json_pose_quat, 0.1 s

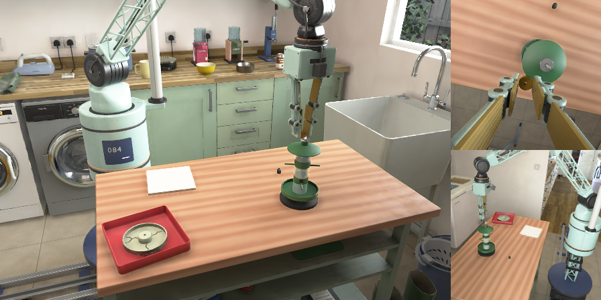R 767 535 287, 1 0 -100, -9 100 0, 26. Camera 1646 1 703, -85 28 -44, 31 95 0
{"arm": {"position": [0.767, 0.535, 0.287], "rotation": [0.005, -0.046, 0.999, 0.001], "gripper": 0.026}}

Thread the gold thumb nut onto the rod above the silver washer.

{"arm": {"position": [0.745, 0.559, 0.307], "rotation": [0.000, -0.133, 0.991, 0.003], "gripper": 0.000}}
